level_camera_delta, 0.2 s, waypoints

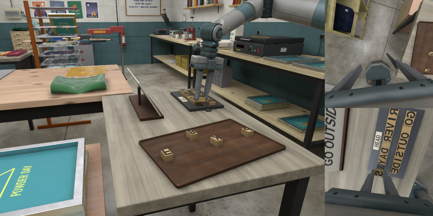R 164 300 934, -11 99 -4, 93 11 34, 31. L 364 142 316, 0 100 0, -64 0 77, 128. Base. Camera 361, 0 35 94, 100 1 0

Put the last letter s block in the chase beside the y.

R497506510499508501470 L500500500
